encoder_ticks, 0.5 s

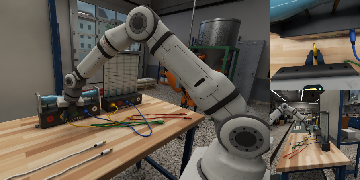R joints -12 43 87 -1 29 26, 734 140 905, 35 6 -93, -19 -97 -14, 12. Torso joints 490. Camera 93 450 1237, 57 -78 -25, -80 -60 6
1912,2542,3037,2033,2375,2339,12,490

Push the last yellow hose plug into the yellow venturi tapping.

1923,2577,2964,2038,2413,2330,0,490
